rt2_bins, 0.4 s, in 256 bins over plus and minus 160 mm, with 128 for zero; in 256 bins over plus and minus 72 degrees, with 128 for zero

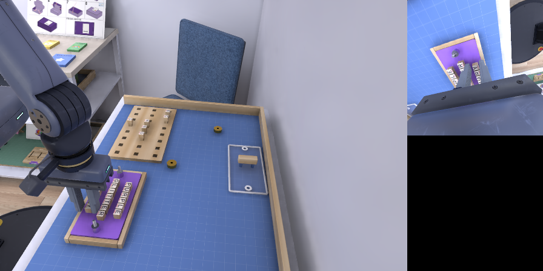R 451 -152 53, -1 0 -100, -100 0 1, 21. Base. Camera 689 -509 518, -4 80 -60, 100 8 5

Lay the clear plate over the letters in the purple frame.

0 146 139 172 128 126 106 207 128 128 128
